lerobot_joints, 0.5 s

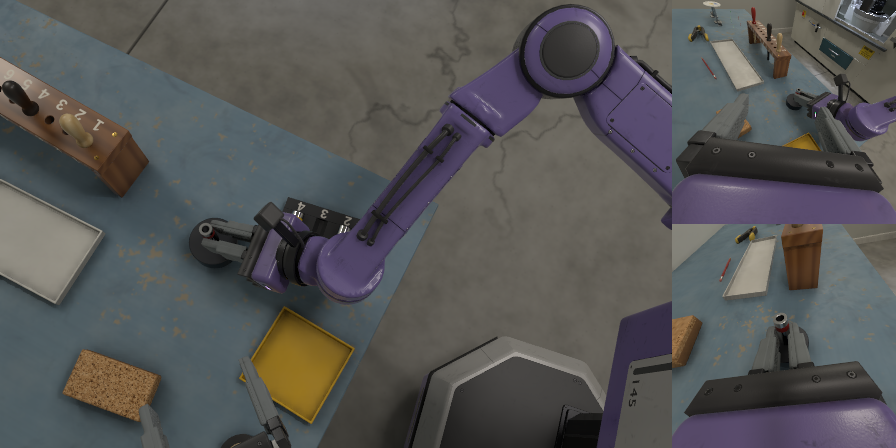R joints 108 27 56 101 7 70 89, 670 -101 906, 91 -3 -42, -3 -100 0, 17. L joints 156 40 28 117 22 -3 106, 575 95 1081, 65 -65 -40, -71 -70 -2, 94. Torso joints 662. Camera 444 73 1700, 9 -29 -95, -95 -32 0
{"right_j1.pos": 107.6, "right_j2.pos": 27.1, "right_j3.pos": 55.9, "right_j4.pos": 100.5, "right_j5.pos": 6.8, "right_j6.pos": 70.4, "right_j7.pos": 89.3, "right_grip.pos": 18, "left_j1.pos": 155.8, "left_j2.pos": 40.5, "left_j3.pos": 28.5, "left_j4.pos": 116.8, "left_j5.pos": 21.8, "left_j6.pos": -3.3, "left_j7.pos": 106.4, "left_grip.pos": 100, "t1.pos": 661.5}

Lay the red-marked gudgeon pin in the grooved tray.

{"right_j1.pos": 112.5, "right_j2.pos": 28.3, "right_j3.pos": 59.1, "right_j4.pos": 101.3, "right_j5.pos": 16.5, "right_j6.pos": 71.0, "right_j7.pos": 84.0, "right_grip.pos": 0, "left_j1.pos": 155.8, "left_j2.pos": 40.5, "left_j3.pos": 28.4, "left_j4.pos": 116.8, "left_j5.pos": 21.8, "left_j6.pos": -3.3, "left_j7.pos": 106.4, "left_grip.pos": 100, "t1.pos": 661.6}
